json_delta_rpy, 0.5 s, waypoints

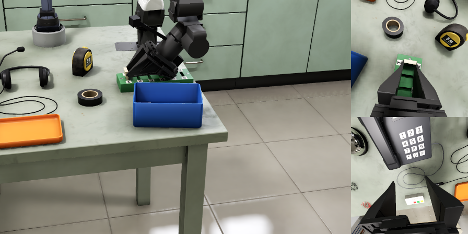R 399 -294 118, -5 -3 -100, 0 100 -3, 75. L 345 215 47, 4 -65 -76, -100 -8 2, 27. Camera 1652 83 638, -86 17 -48, 18 98 4

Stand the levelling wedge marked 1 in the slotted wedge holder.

{"right": {"position": {"x": 0.0, "y": 0.1, "z": 0.0}}, "left": {"position": {"x": -0.6, "y": -0.7, "z": -2.1}, "rotation": {"roll": -0.1, "pitch": 0.5, "yaw": -0.1}, "grip": 0.89}}
